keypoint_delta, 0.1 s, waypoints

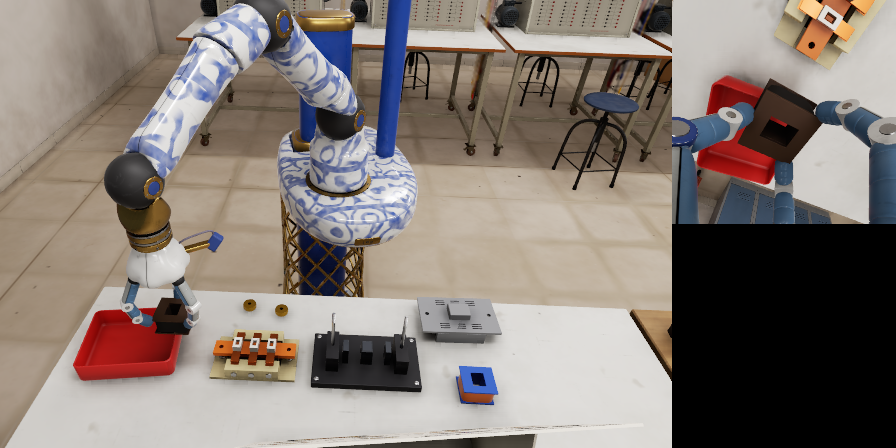R -256 580 539, 1 100 1, -4 1 -100, 59, tips 0 -36 146, 33 19 146, -33 19 146. Base. Camera 703, 2 59 81, 100 -3 0

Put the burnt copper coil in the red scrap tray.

R416523503497500487499500515t500514496i476491492m523490492 B499501500
